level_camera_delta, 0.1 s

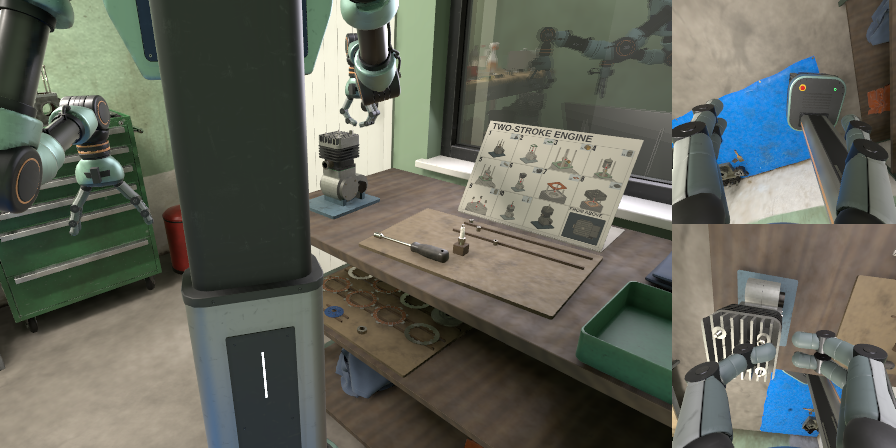R 65 278 1407, 0 100 0, 83 0 -56, 15, tips 0 -17 129, 12 16 131, -12 15 130. L -498 374 905, 1 100 0, 97 -1 26, 126, tips 0 75 145, 12 -74 147, -12 -74 147. Base. Camera 540, -1 40 92, 100 2 0

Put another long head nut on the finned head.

R537499490500449500501t500500500i500501501m500500500 L501500500 B500500500
